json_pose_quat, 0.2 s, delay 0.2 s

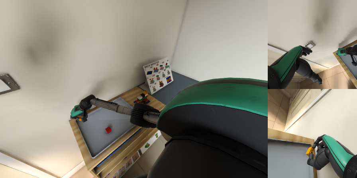R 621 -95 58, 21 -14 -97, 58 81 1, 10, tips 18 29 106, 18 65 107, 6 44 64, -10 43 58, -22 41 52. L 495 72 521, 1 1 -100, -100 0 -1, 96, tips 15 12 123, 21 -106 124, 4 -106 125, -13 -107 122, -28 -104 102. Base. Head -45 37. Camera 72 -61 644, 55 -57 -61, -71 -70 2
{"right": {"position": [0.621, -0.095, 0.058], "rotation": [0.121, 0.302, 0.945, -0.036], "gripper": 0.010, "thumb": [0.018, 0.029, 0.106], "index": [0.018, 0.065, 0.107], "middle": [0.006, 0.044, 0.064], "ring": [-0.010, 0.043, 0.058], "little": [-0.022, 0.041, 0.052]}, "left": {"position": [0.495, 0.072, 0.521], "rotation": [0.006, -0.707, 0.707, 0.001], "gripper": 0.096, "thumb": [0.015, 0.012, 0.123], "index": [0.021, -0.106, 0.124], "middle": [0.004, -0.106, 0.125], "ring": [-0.013, -0.107, 0.122], "little": [-0.028, -0.104, 0.102]}, "base": [0.000, 0.000, 0.000], "head": [-0.789, 0.642]}

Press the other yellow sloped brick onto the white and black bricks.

{"right": {"position": [0.592, -0.168, 0.112], "rotation": [0.116, 0.391, 0.912, -0.046], "gripper": 0.000, "thumb": [0.019, 0.037, 0.103], "index": [0.019, 0.057, 0.104], "middle": [0.006, 0.044, 0.063], "ring": [-0.010, 0.043, 0.057], "little": [-0.022, 0.042, 0.051]}, "left": {"position": [0.494, 0.072, 0.521], "rotation": [0.006, -0.707, 0.707, 0.000]}}
